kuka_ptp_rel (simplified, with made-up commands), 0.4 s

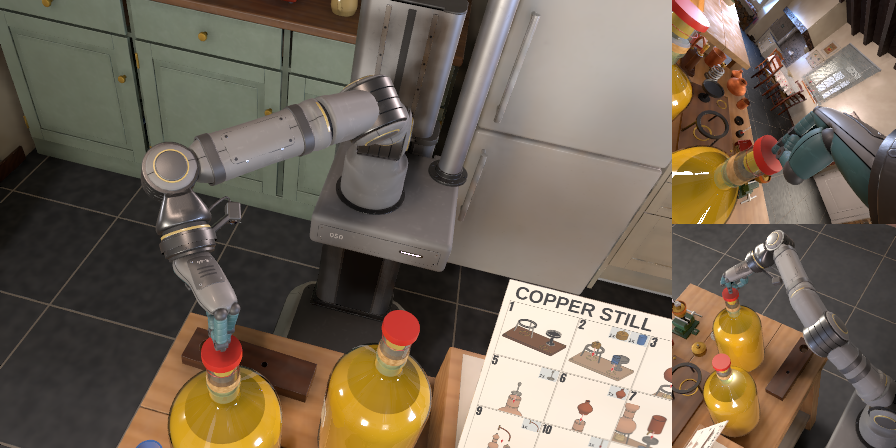R joints -5 47 -57 65 92 82 -98, 616 -112 378, 29 12 -95, 66 69 29, 0, tips 18 37 68, 15 39 104, 5 36 62. Torso joints 536. Base. Camera 967 50 970, -71 -9 -70, -23 97 11

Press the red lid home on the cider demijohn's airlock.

PTP_REL {A1 -0.24, A2 -1.12, A3 -0.81, A4 -1.11, A5 -1.36, A6 0.71, A7 1.71}
SET_index({index_x -1.1, index_y 1.7, index_z 0.0})
